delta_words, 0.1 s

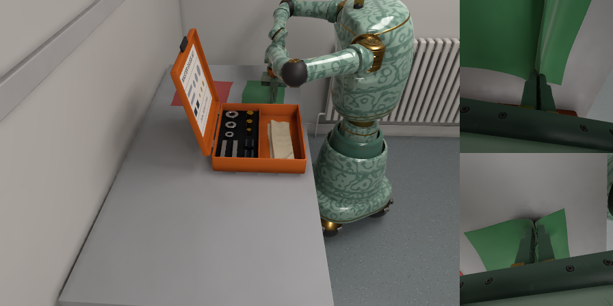R 204 820 1632, -1 100 0, 99 1 -17, 7. L 174 822 1410, 0 100 0, 99 0 -17, 3. Base. Camera 861, -2 62 78, 100 2 0

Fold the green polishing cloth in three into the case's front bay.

R left 3 up 19 tipaway 0 close 1 L left 2 up 20 tipaway 0
